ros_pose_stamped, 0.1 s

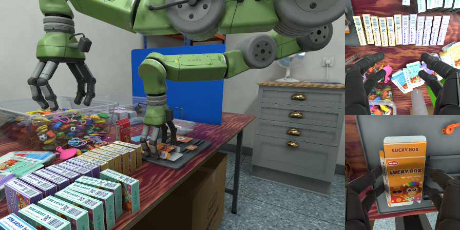R 471 96 26, 0 -12 -99, 0 -99 12, 72, tips 18 -44 147, 18 43 147, -18 44 147, -18 -43 146. L 561 344 199, 0 0 -100, -1 100 0, 64, tips 19 40 147, 18 -40 147, -18 -40 147, -18 40 146. Base. Camera 98 622 269, 52 -83 -20, -85 -53 1
right_pose: {position: {x: 0.4709, y: 0.0964, z: 0.0261}, orientation: {x: 0.998, y: 0.001, z: 0.002, w: 0.058}}
right_gripper: {position: 0.0717}
right_thumb: {thumb_x: 0.0182, thumb_y: -0.0442, thumb_z: 0.1468}
right_index: {index_x: 0.0184, index_y: 0.0435, index_z: 0.1467}
right_middle: {middle_x: -0.0184, middle_y: 0.0436, middle_z: 0.1468}
right_ring: {ring_x: -0.0184, ring_y: -0.0430, ring_z: 0.1465}
left_pose: {position: {x: 0.5614, y: 0.3437, z: 0.1991}, orientation: {x: -0.004, y: 1.000, z: -0.002, w: 0.001}}
left_gripper: {position: 0.0636}
left_thumb: {thumb_x: 0.0188, thumb_y: 0.0397, thumb_z: 0.1468}
left_index: {index_x: 0.0184, index_y: -0.0399, index_z: 0.1466}
left_middle: {middle_x: -0.0184, middle_y: -0.0396, middle_z: 0.1465}
left_ring: {ring_x: -0.0184, ring_y: 0.0397, ring_z: 0.1464}
base: {forward: 0.0000, left: 0.0000, turn_left: 0.000}

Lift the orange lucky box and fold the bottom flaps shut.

right_pose: {position: {x: 0.4711, y: 0.0966, z: 0.0264}, orientation: {x: 0.998, y: 0.001, z: 0.001, w: 0.064}}
right_gripper: {position: 0.0656}
right_thumb: {thumb_x: 0.0182, thumb_y: -0.0428, thumb_z: 0.1468}
right_index: {index_x: 0.0184, index_y: 0.0421, index_z: 0.1467}
right_middle: {middle_x: -0.0184, middle_y: 0.0422, middle_z: 0.1468}
right_ring: {ring_x: -0.0184, ring_y: -0.0422, ring_z: 0.1465}
left_pose: {position: {x: 0.5615, y: 0.3436, z: 0.1991}, orientation: {x: -0.004, y: 1.000, z: -0.002, w: 0.001}}
left_gripper: {position: 0.0641}
left_thumb: {thumb_x: 0.0188, thumb_y: 0.0399, thumb_z: 0.1468}
left_index: {index_x: 0.0184, index_y: -0.0402, index_z: 0.1466}
left_middle: {middle_x: -0.0184, middle_y: -0.0399, middle_z: 0.1465}
left_ring: {ring_x: -0.0184, ring_y: 0.0400, ring_z: 0.1465}
base: {forward: -0.0001, left: 0.0000, turn_left: 0.000}
